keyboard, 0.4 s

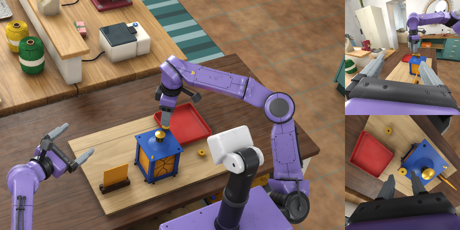R 124 1367 1325, -1 100 0, -21 0 -98, 43. L -145 1258 1099, 59 7 81, 76 29 -58, 94. Camera 1566, 7 71 70, 99 -10 0

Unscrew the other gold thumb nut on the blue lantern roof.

R> d1 f34 s1 x2
